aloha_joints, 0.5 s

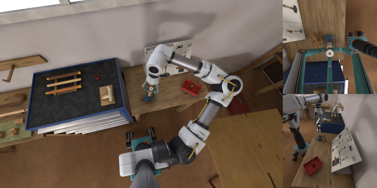R joints 131 46 -99 106 -66 98 91, 473 -139 1013, 0 -1 -100, -86 51 0, 22, tips 0 -18 199, 15 8 199, -15 8 199. Torso joints 218. Base. Camera 185 -16 1712, 35 -6 -93, -18 -98 0
[2.281, 0.799, -1.724, 1.842, -1.155, 1.706, 1.581, 0.12, 0.000, -0.018, 0.199, 0.015, 0.008, 0.199, -0.015, 0.008, 0.199, 0.218, 0.000, 0.000, 0.000]

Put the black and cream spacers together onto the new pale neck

[2.269, 0.803, -1.723, 1.851, -1.163, 1.689, 1.573, 0.04, 0.000, -0.013, 0.197, 0.006, 0.004, 0.196, -0.006, 0.004, 0.196, 0.218, 0.000, 0.000, 0.000]
